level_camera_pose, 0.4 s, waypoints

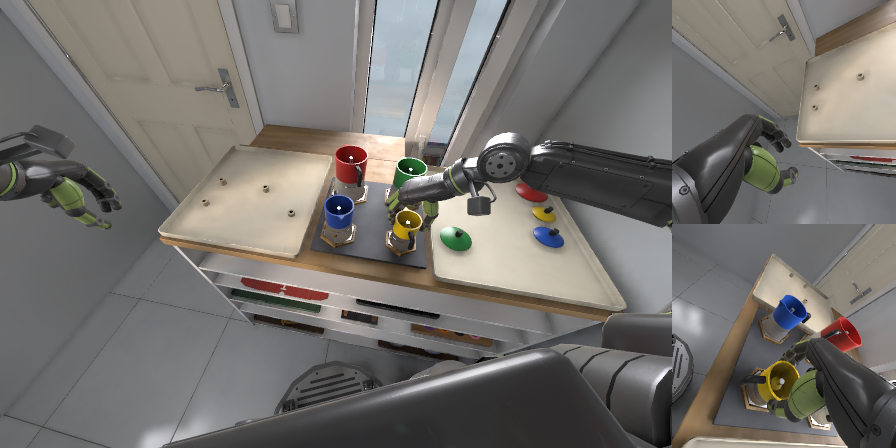R 170 407 342, 1 100 -1, -90 1 43, 51, tips 15 13 124, 24 80 125, 6 79 125, -10 40 60, -21 40 55. L -414 299 271, 1 100 1, 36 1 -93, 31, tips 16 -24 124, 23 -69 125, 6 -70 125, -10 -40 66, -21 -39 59. Base. Camera 503, 0 77 64, 100 0 0
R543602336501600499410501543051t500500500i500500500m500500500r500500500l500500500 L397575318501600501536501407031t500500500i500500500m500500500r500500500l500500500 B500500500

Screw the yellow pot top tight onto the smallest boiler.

R543603335502600500453501588036t503530493i498485498m500486496r500501497l500501497 L397575318501600501536501407030
